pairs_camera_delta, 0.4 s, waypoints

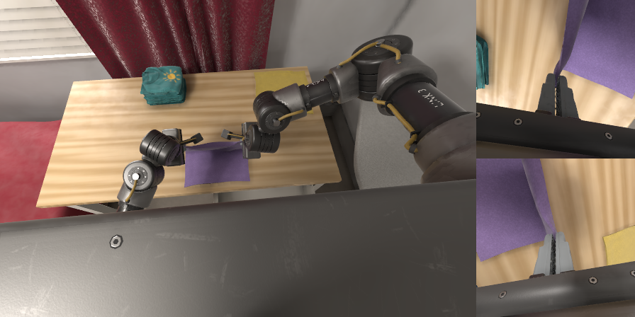R 20 -60 746, -21 -4 98, -4 -100 -5, 4. L -196 -40 737, 0 -6 100, 9 99 6, 4. Base. Camera 1615, 0 -40 -91

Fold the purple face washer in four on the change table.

R: position x=+3 y=+39 z=-3 rotation rx=+2.1 ry=+0.0 rz=+0.1 grip=-4 | L: position x=+4 y=+39 z=-3 rotation rx=+2.1 ry=-0.1 rz=+0.0 grip=+2 | base forward=+0 left=+0 turn_left=+0.0
